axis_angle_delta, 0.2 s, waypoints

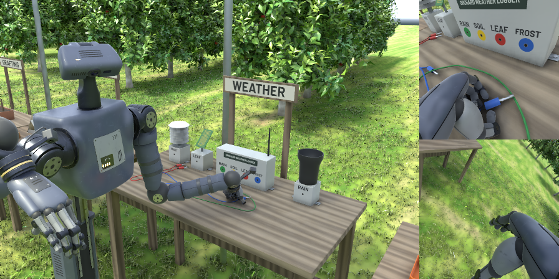R 374 -437 399, 0 0 -100, 100 0 0, 96, tips 15 -12 123, 21 106 124, 4 106 125, -13 107 122, -28 104 102. L 359 563 -4, 28 30 -91, 73 -69 0, 13, tips 17 -27 106, 17 -67 107, 6 -44 74, -10 -40 66, -21 -39 60. Base. Camera 914 -845 807, -43 84 -32, 89 46 0

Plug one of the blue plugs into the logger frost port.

right position: 0.0 0.1 0.0; rotation: -0.83 0.47 0.30 0.1; thumb: 0.0 0.0 0.0
left position: 0.0 0.0 -0.2; rotation: -0.73 0.66 0.19 0.2; gripper: 0.9; thumb: 0.0 -0.4 0.1; index: 0.0 0.4 0.1; middle: 0.0 0.0 0.0; ring: 0.0 0.0 0.0; little: 0.0 0.0 0.0
base: 0.0 0.0 0.0
